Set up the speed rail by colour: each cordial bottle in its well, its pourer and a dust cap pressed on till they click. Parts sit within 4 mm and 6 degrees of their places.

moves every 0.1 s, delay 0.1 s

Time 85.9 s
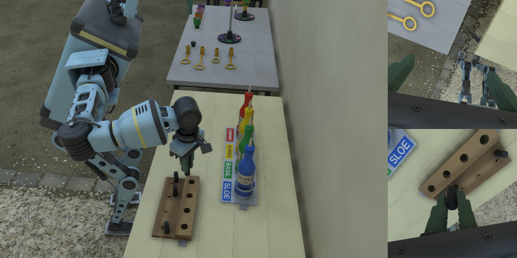C539 R500686441500600500440500420016e429652432 L496644663499600500505500400110e428596698

R540463510
R541464510e547483516 Le500501500
R542466511e546480520
R544470511e547478525
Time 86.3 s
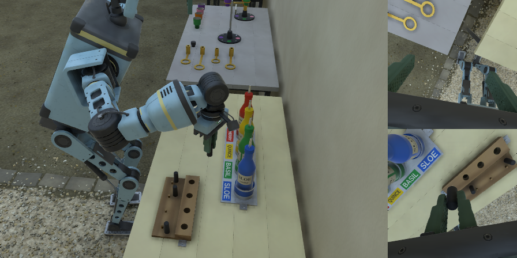C539 R518670445500600501440501420016e451645439 L496644663499600500505500400110e428596698

R546475512e543474529
R545482512499501499500e538473531
R543488511e535477533
R534497507
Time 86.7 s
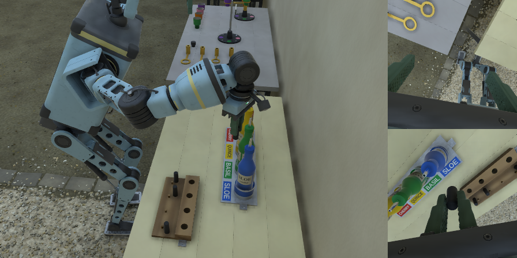C539 R538660451500600501440500420016e469633453 L496644663499600500505500400110e428596698

R523501505
R511503502
hold
R500501499
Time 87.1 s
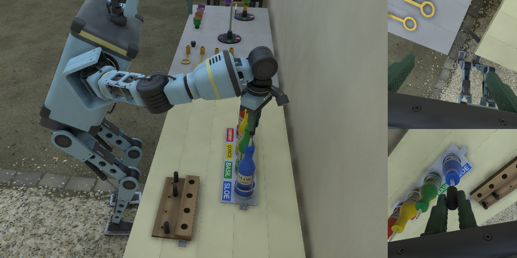C539 R546659453500600500440500420016e474632458 L496644663499600500505500400110e428596698

hold
R500502500
R499507500
R498512500
